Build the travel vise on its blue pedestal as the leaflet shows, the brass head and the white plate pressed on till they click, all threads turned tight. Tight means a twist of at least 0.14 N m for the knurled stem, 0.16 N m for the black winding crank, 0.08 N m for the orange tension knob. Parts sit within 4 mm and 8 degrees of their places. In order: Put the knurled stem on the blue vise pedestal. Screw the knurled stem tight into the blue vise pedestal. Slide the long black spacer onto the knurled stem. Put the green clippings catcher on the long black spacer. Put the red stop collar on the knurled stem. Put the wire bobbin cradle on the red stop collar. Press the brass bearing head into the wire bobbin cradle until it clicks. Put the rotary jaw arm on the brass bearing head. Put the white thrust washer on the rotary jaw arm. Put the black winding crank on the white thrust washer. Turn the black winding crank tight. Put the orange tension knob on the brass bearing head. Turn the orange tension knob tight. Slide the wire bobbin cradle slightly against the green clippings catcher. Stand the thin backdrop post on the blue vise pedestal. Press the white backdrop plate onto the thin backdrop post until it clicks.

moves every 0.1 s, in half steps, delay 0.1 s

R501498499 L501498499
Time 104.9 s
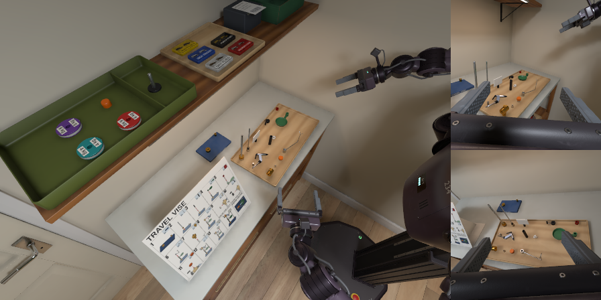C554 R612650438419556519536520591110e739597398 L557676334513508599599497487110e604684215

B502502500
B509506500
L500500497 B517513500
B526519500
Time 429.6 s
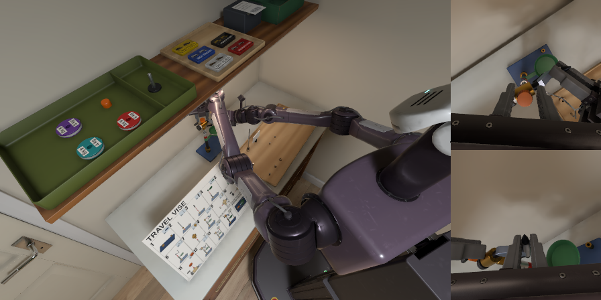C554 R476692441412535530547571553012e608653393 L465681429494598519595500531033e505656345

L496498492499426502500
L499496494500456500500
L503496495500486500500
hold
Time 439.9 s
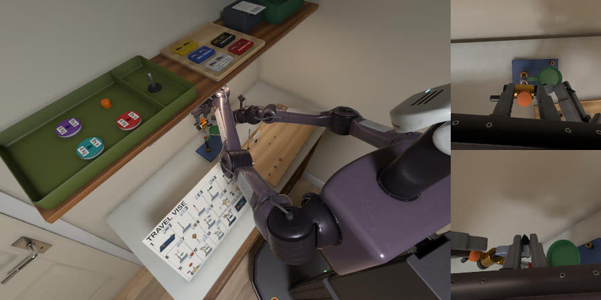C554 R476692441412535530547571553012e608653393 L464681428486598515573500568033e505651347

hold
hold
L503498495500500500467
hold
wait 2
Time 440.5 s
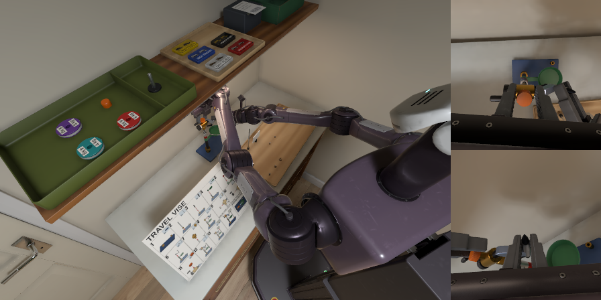C554 R476692441412536530547571553012e608653393 L464682428486598515573500568024e505651347

hold
hold
L503498495500504500500
L505498496500526500500
L507498497500550500500
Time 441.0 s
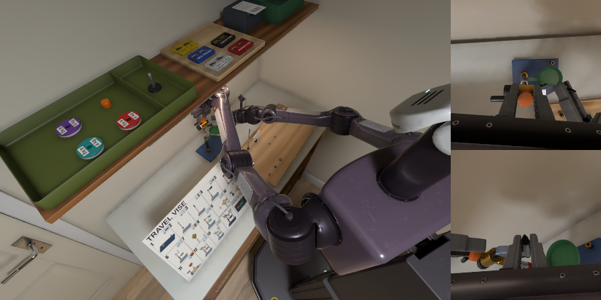C554 R476692441412536530547571553012e608653393 L464682428487598515576500565022e505651347

L508498498500572500500
L511496498500588500500
L511496498502594501500
L512496496502594501500
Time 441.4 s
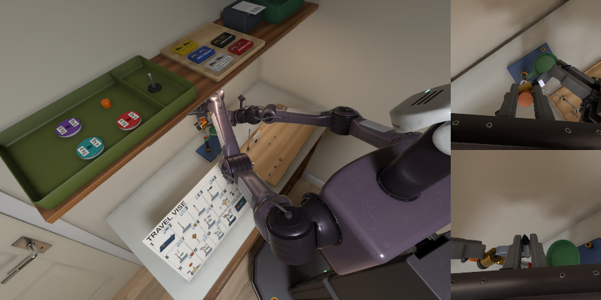C554 R476692441412536530547571553012e608653393 L466682429498598519599500512022e505655345

L512496496500594500500
L512496493500596500500
L512496493501596498500
L510496492501594498500
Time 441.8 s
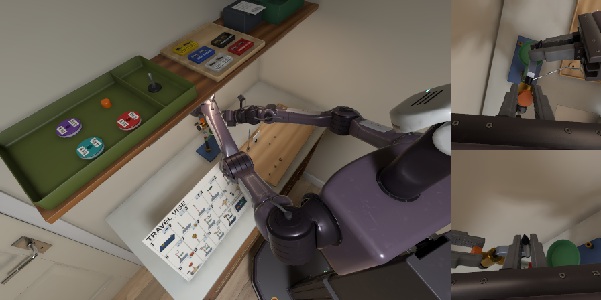C554 R476692441412535530547571553012e608653393 L468682428512598516581500442022e506655345

L509496490502594501500
L508496488502594501500
L507496490501590498500
L505496489501580498511
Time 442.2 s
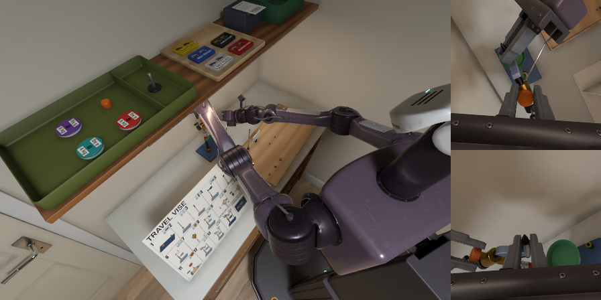C554 R476692441412535530547571553012e608653393 L469682427519598504522499402022e504649347

L506496492503548499500
hold
L505496496500502500500
L503498495500496500500
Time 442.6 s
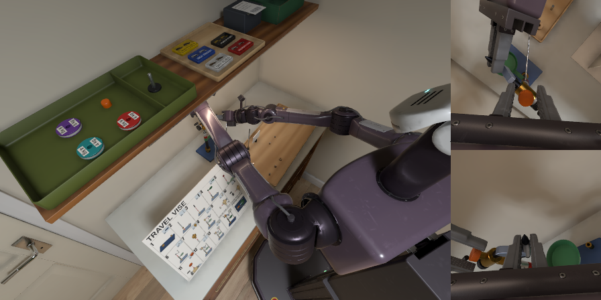C554 R476692441412535530547571553012e608653393 L469681426520598498492500400033e502643348

L504498498502476501500
L506500499500452500500
L504498501500430500500
L502498504499414502500
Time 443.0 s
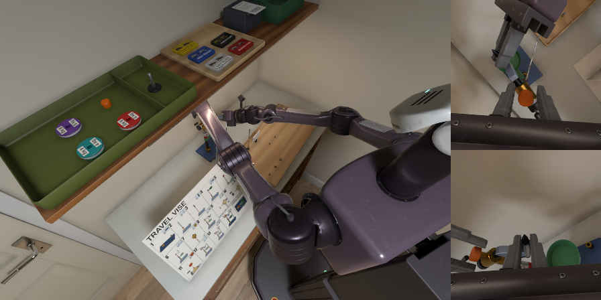C554 R476692441412535530547571553012e608653393 L469681427520598504517500402033e503646348

L501498503499408502500
L498498503500408500500
L498500503500408500500
L496498502499408502500
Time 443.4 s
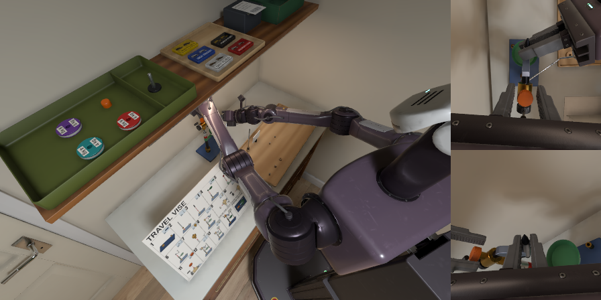C554 R476692441412535530547571553012e608653393 L468681428513598516577500437033e506653346

L496498499499410502500e501508496
L496498499500410500500
L495498497500408500500
L495496497500408500500
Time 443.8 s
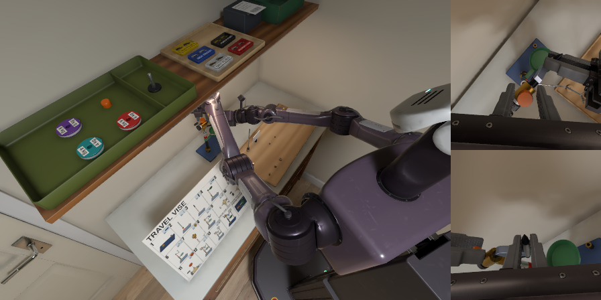C554 R476692441412535530547571553012e608653393 L466682429500598520600499502033e506657344

L496496495500414500500
L497496493499422502500
L499498494499452502500
hold
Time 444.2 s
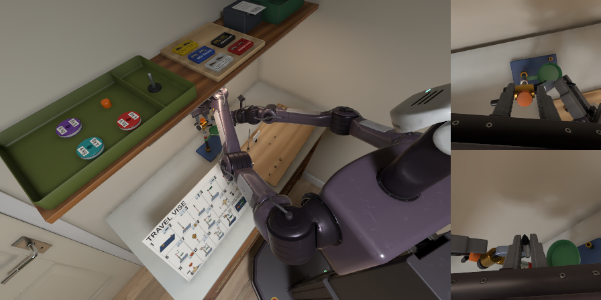C554 R476692441412535530547571553012e608653393 L465681429488598516580500560033e505653346

hold
L503496495
L503496495500500500467
hold
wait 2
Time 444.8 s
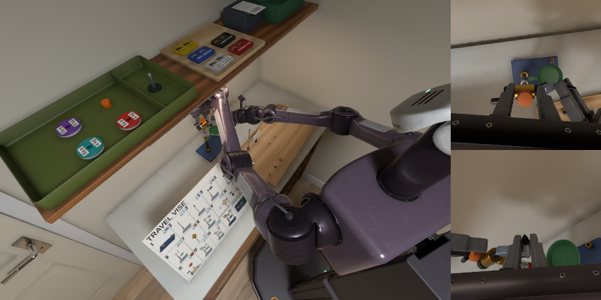C554 R476692441412535530547571553012e608653393 L464682428488598515578500562033e505652346

hold
hold
L505496496502504501500
L507496497500524500500
